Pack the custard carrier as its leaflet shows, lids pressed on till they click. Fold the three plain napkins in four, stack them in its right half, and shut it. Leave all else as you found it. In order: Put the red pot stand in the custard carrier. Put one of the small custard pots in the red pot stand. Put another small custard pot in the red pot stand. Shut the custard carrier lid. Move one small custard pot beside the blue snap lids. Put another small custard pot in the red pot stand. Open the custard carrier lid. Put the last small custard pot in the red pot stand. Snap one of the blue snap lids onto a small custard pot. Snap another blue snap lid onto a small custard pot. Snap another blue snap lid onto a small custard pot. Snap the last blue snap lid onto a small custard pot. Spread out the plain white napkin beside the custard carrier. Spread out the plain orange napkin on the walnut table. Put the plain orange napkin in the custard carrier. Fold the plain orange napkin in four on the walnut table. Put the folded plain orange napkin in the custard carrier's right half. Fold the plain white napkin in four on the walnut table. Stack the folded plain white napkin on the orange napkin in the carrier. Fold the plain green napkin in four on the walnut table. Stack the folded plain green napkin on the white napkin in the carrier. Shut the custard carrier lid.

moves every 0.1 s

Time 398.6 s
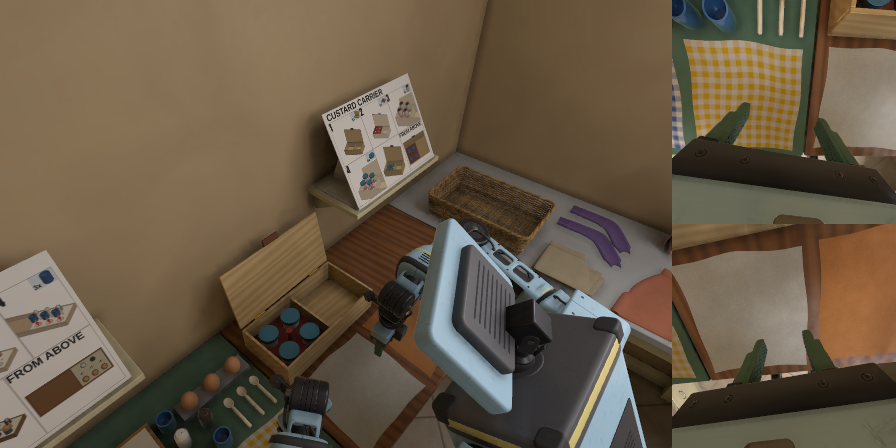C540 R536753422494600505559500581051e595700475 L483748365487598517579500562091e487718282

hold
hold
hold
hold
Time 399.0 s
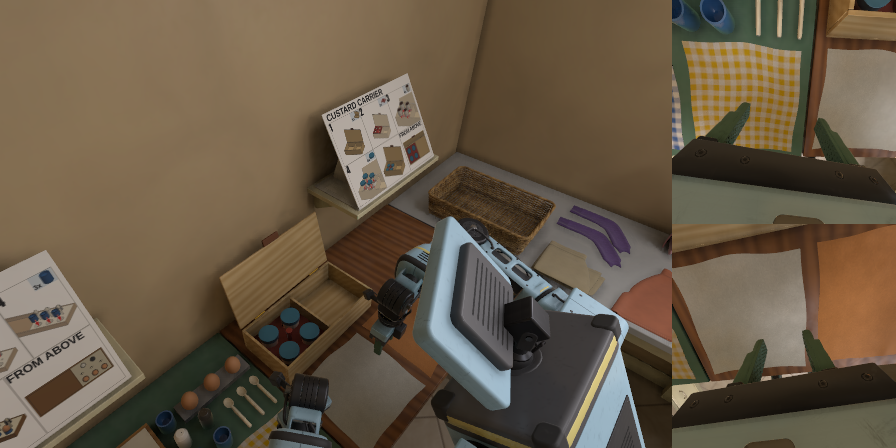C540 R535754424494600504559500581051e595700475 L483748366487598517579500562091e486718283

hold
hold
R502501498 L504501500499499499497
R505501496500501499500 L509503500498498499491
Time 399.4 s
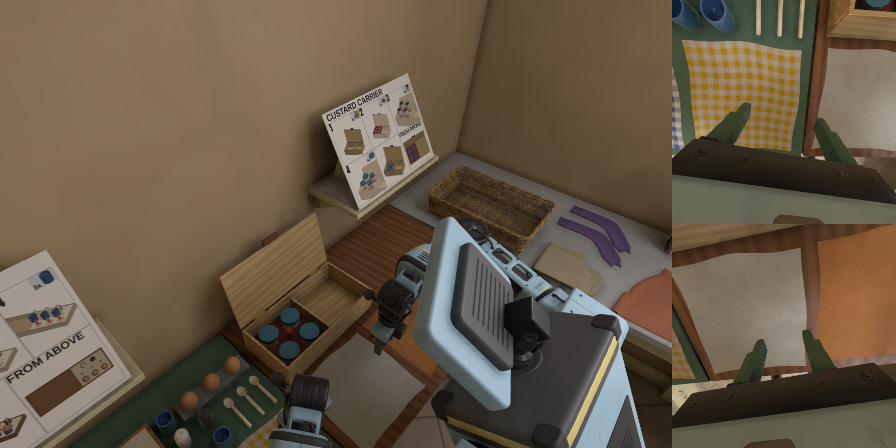C540 R536754423494600504559500581051e595700475 L484749366487598516578500562088e486718283

R508503494499502499500 L516506501497497498500
R512504491499502499500 L523508502496496496490
R516506489498503498500 L530511502495494495500
R519508486498503498500 L535513502494493494492
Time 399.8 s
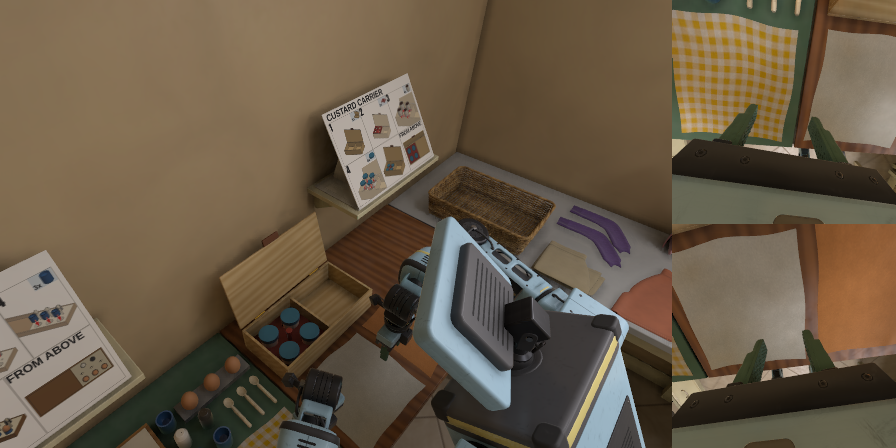C540 R541756419496600503562500578051e595701476 L494752366491599510574500568072e485719288

R520510484498503498500 L537514502494493494500
R521513483498503498500 L537515503495494495494
R521515484499502498500 L534518504496495496500
R520517486499502498500 L533521504497497497497
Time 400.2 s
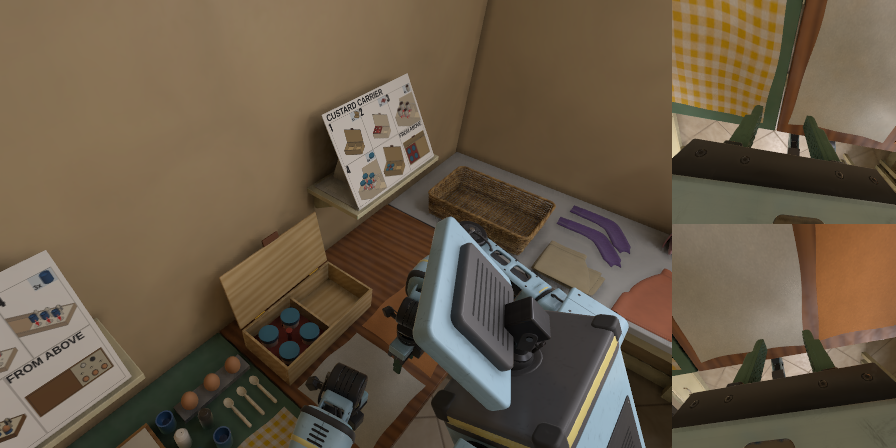C540 R550761413499600501565500576051e595704476 L509759368498600501567500574058e482723298

R517518487e499506501 L531523505498499498500
R515517489 L529524505e498511518
R512514491 L525521505
R509512493 L520517504
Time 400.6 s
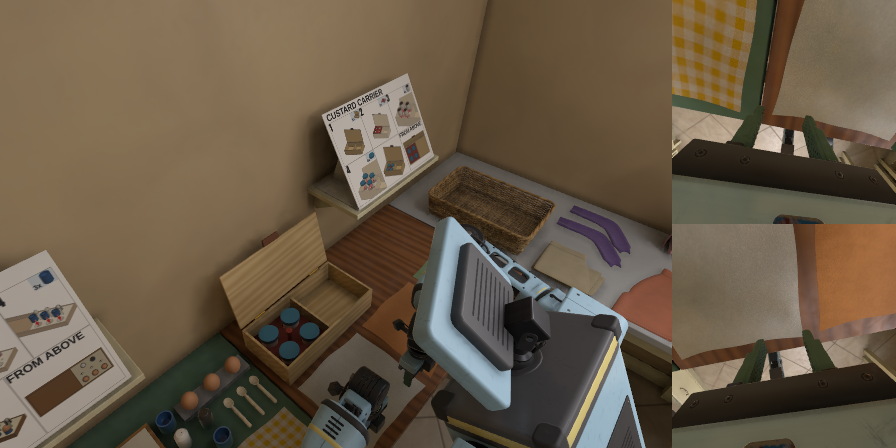C540 R557768408500600500566500575051e594706475 L522769370500600500566501575055e481728306

R507509495 L514512502
R504506497 L508507502501500500497
L504504501
hold
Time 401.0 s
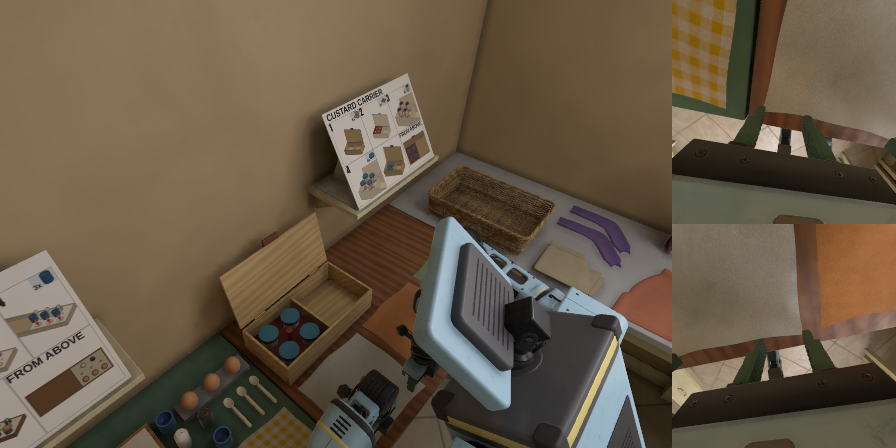C540 R559771406500600500566500575051e594708475 L526773371500600500566500575052e481731309

hold
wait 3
R500502499 L500502500
R500505499 L501505500
R499510498 L501510501
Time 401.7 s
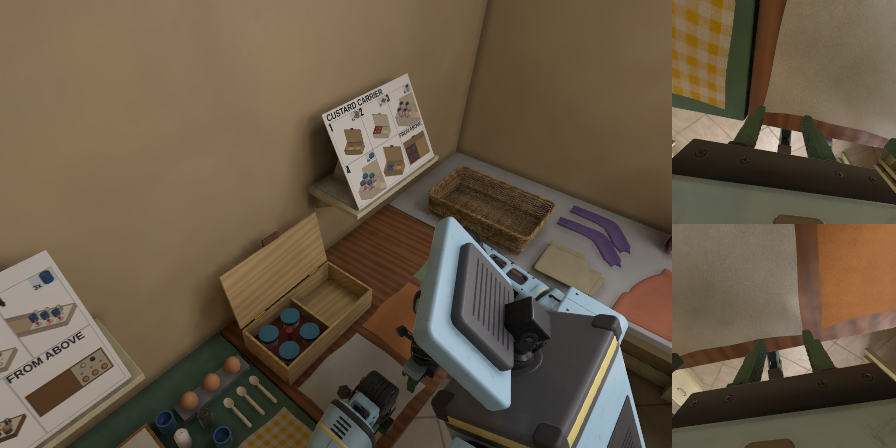C540 R559772406500600500566500575051e593709475 L527774370500600500566500575052e481731309

R498514498 L501514501
R499516497 L501516501499499499500
R499515497 L501515501
R499511498 L501511501500500500500
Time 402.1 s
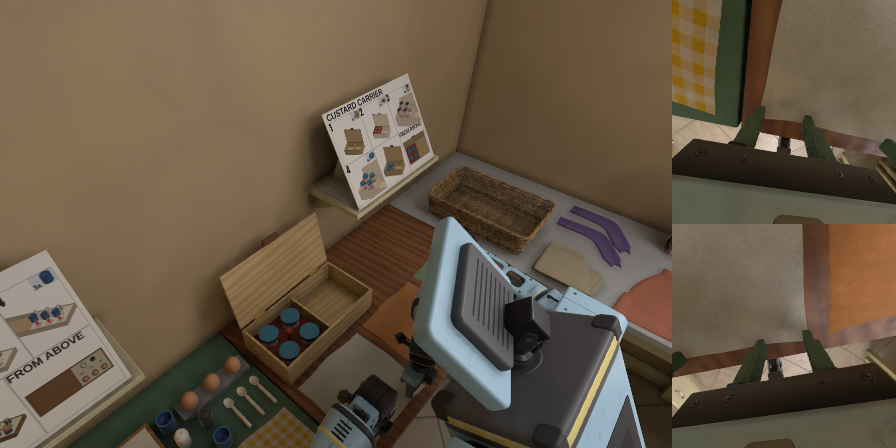C540 R558778405500600500566500575051e592713474 L527780371501600499566500575052e482735309

R499507499 L501506500
L500503500
hold
L500500500
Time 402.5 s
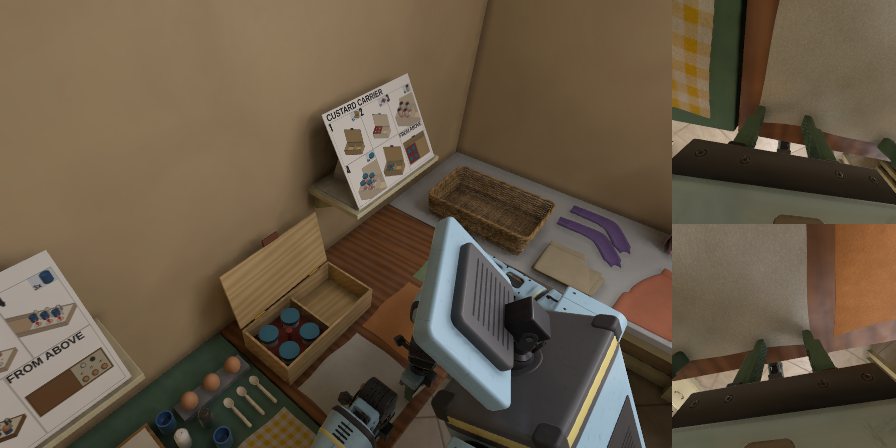C540 R558781405500600500566500575051e591714474 L527782371500600500566500575052e483736309

L500500500500500500497
L500500500500500500508
R500501500 L500501500
R500503500 L500502500
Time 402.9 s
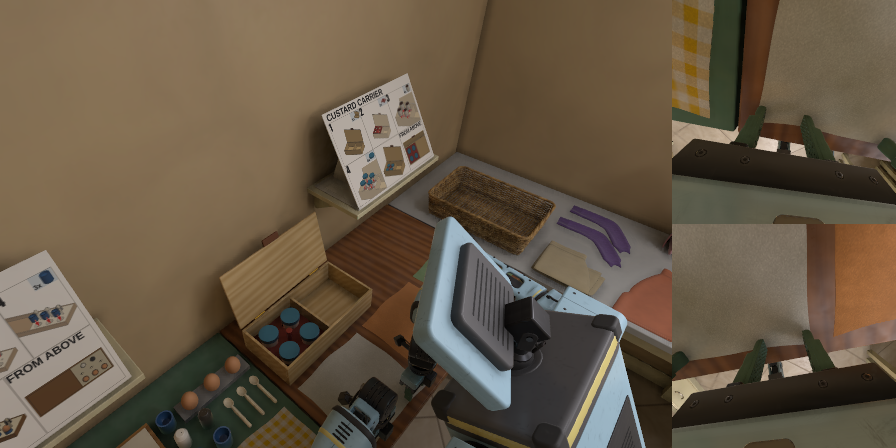C540 R558781405500600500566500575051e591714474 L527782371500600500566500575049e483736309

R500503500 L500503500
R500503500
R500503500
R500503500
hold
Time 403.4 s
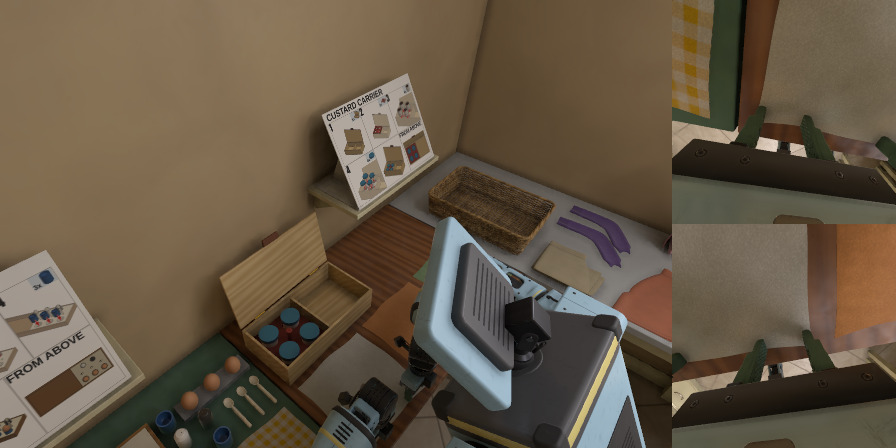C540 R558782405500600500566500575051e591715474 L527782371500600500566500575049e483736309

hold
hold
L500502500
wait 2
R500503499499499500493 L501502500500500500495
R499503499 L501503501
R498503498500500500490 L501503502500500500494
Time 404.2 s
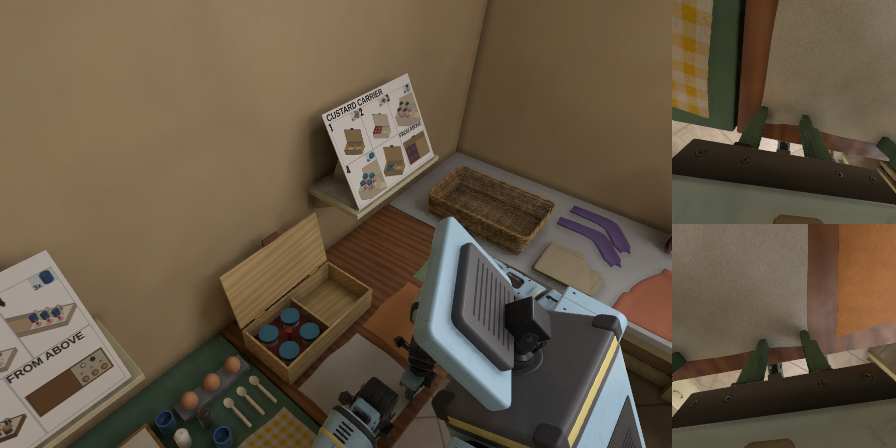C540 R558782404500600500566500575040e591715474 L528782371500600500566500575040e483736309

R498503498 L502503502
R498503498500500500494 L502502502500500500495
R498502498 L502502502
R498503498499500500495 L502503502500500500495
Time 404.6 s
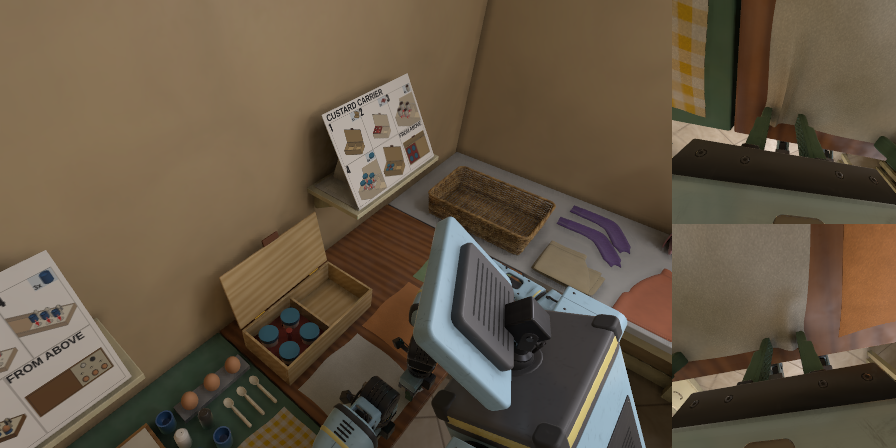C540 R557782403500600500566500575030e590715473 L528782372500600500566500575029e483737310

R498503498 L502503502
R498503498500500500494 L502503502500500499495
R498502498 L502502502
R498503498500500500496 L501502502500500500495
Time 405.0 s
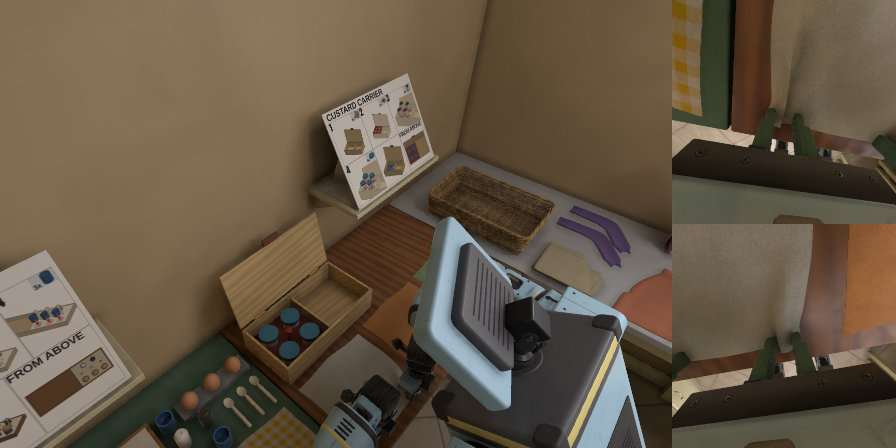C540 R556782403500600500566500575020e589715472 L529782373500600500566500575020e483737312

R498503498 L502503503
R498503498499500500494 L502503503500500500495
R498502498 L502502502
R498503498500500500496 L502502502500500500495
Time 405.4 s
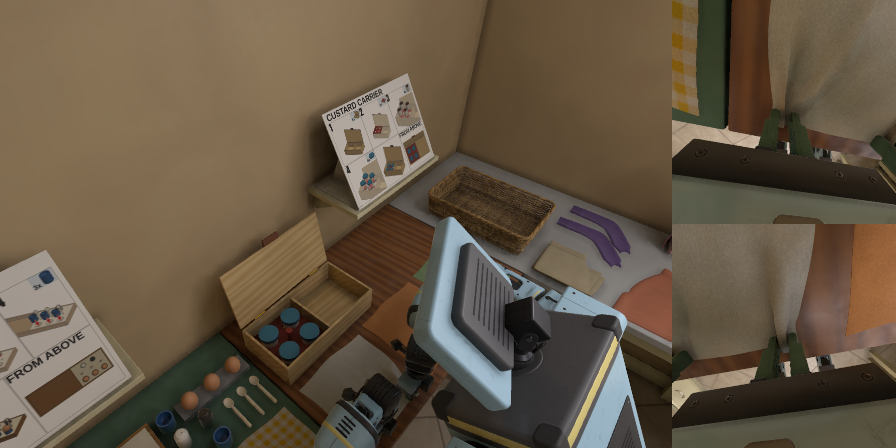C540 R555782402500600500566500575012e589715471 L530782374500600500566500575010e483737313

R498503498 L502503502
R498503498500500500495 L502503502500500500497
R498503498 L502502502
R498503498499500499495 L502502502500500499495
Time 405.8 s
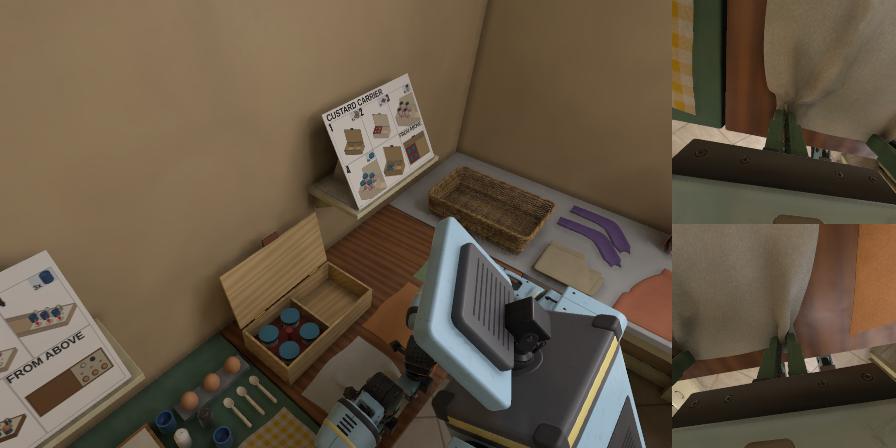C540 R555782401500600500566500575010e588715471 L531782374500600500566500575002e483738315

R498503498499500500495 L502503503
R499503498500500500495
hold
hold
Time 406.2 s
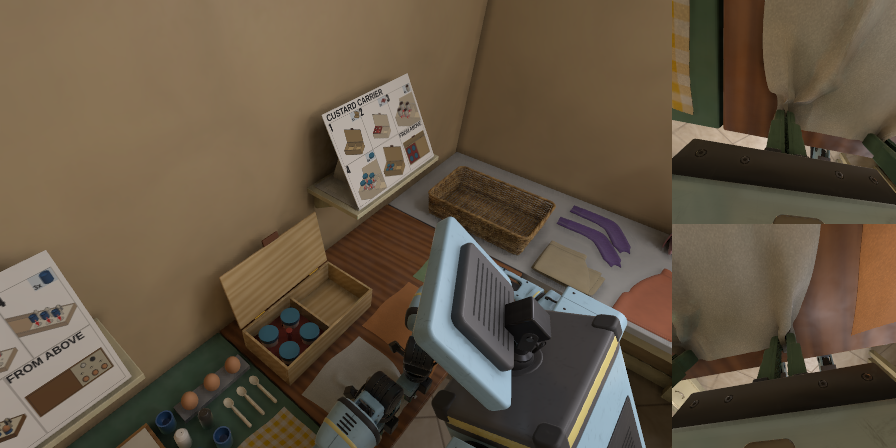C540 R554782400500600500566500575010e587715470 L531782375500600500566500575002e483738315

hold
R500500500 L500500501
R499497501 L500497501
R498492502 L499491502
R498486503500501500500 L498486503500501501500
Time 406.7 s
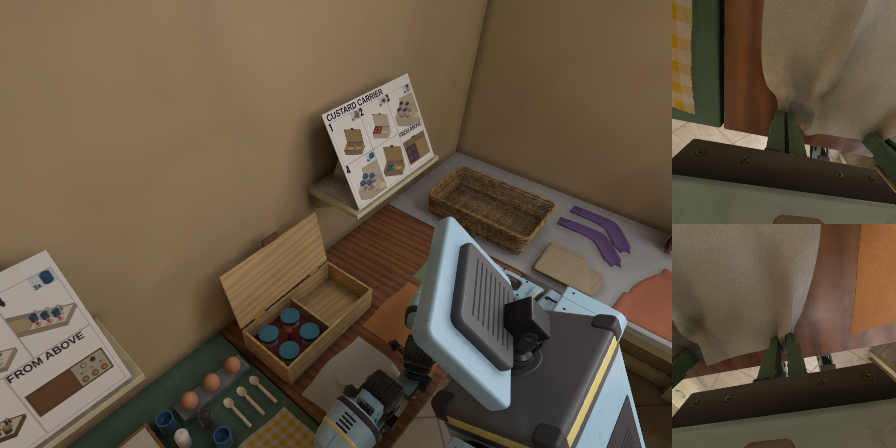C540 R554781401500600500566500575010e588714470 L531781375501600500566500575002e482737316

R497482504 L496483504
R496481505 L495481504
R494481506 L494480506e496481505
R492481507 L493481507e495476504
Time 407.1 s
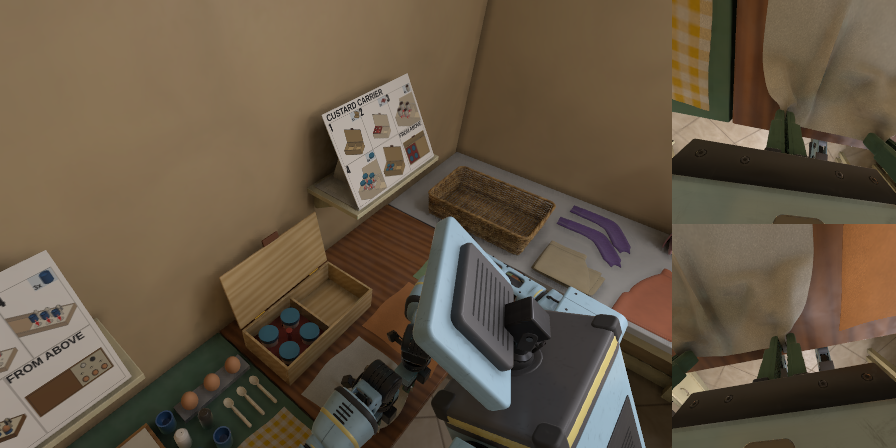C540 R552772403500600500566500575010e589710471 L528772377500600500566500575002e481731318

R491482509 L492482508e497481504
R491484510 L490483509e498488503
R489485510 L489484510e499491504
R488486511 L489486511e499491504
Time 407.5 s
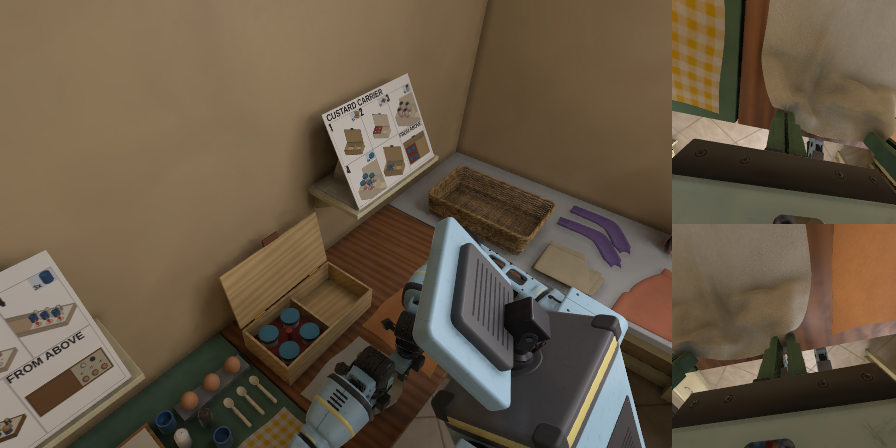C540 R548764407500600500566500575010e590706472 L524765381500600500566500575002e480725320

R487488512 L488488512e499486504
R486489513 L486489513e498483502
R486490514 L485490513e499487503
R486492514 L485491513e500493504
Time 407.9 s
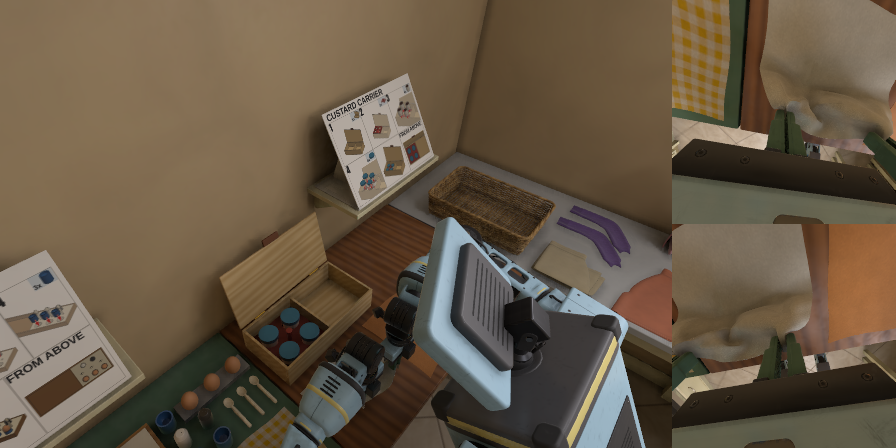C540 R542759413500600499566500575010e591704473 L518760387500600500566500575002e480719322

R485494514 L485493514e500496505
R485496514 L485495514
R485497514 L485497514
R484498515 L484498515501500500500
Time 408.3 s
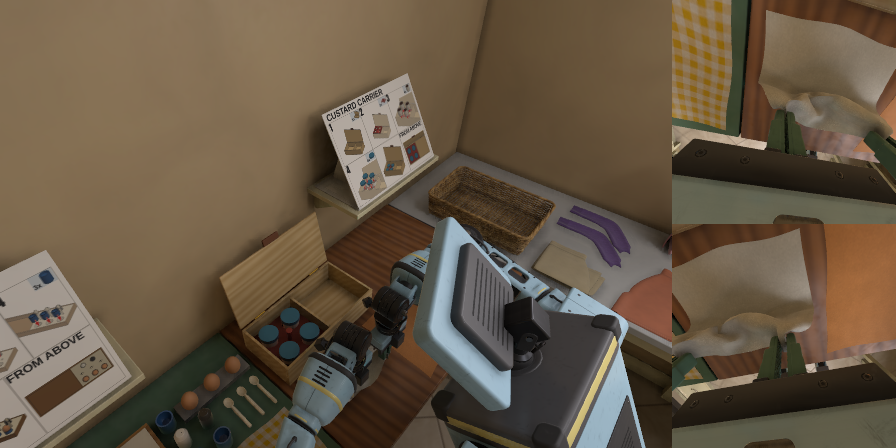C540 R535757419500600499566500575010e591703473 L512757393500600499566500575002e480717325

R484500515 L484500515
R484501514 L484501514
R484503514 L484502514
R485504515 L485504514
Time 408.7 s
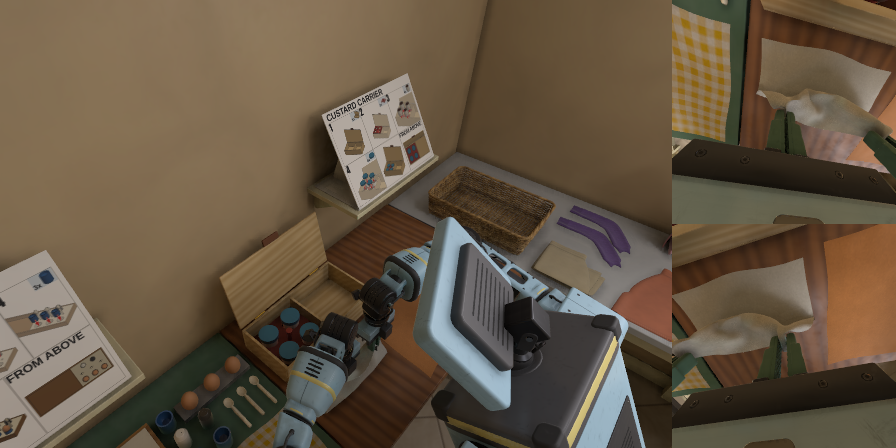C540 R528757425500600499566500575010e590705472 L504757400500600500566500575002e480718328

R487505513 L487505513
R489505510 L489504511
R492504507 L492503507
R495502504 L495503504
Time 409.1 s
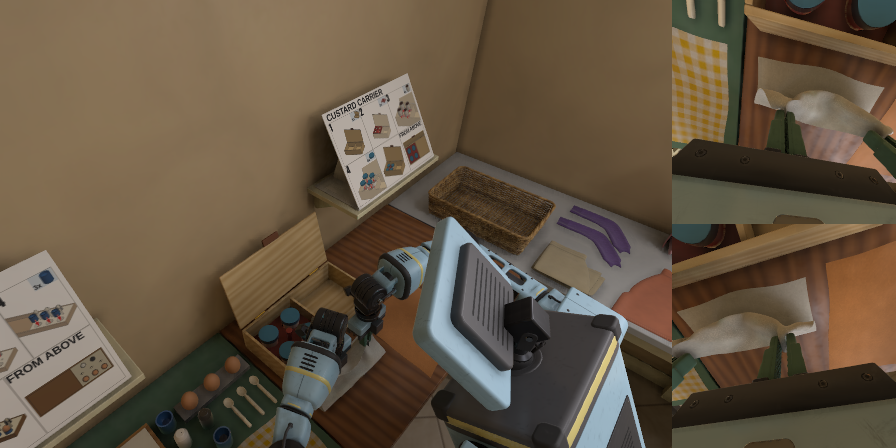C540 R523759430500600499566500575010e589706471 L500759404500600500566500575002e481719331

R498501502
hold
hold
hold
R500501501499500499500 L499501501499500499500
